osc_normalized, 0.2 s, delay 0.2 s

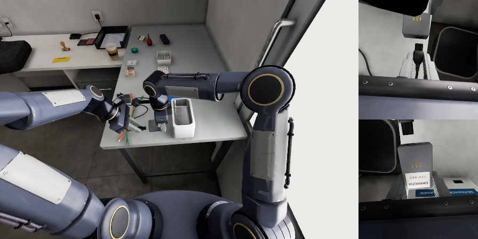R 428 87 891, 0 0 -100, 98 17 0, 49. L 402 191 898, 9 -51 -85, -99 -17 0, 19. Camera 47 3 1423, 61 2 -79, 3 -100 0

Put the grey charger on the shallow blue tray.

[0.000, 0.000, 0.000, 0.000, 0.000, 0.000, 0.28, 0.006, -0.016, 0.002, 0.000, 0.000, 0.000, 0.99]
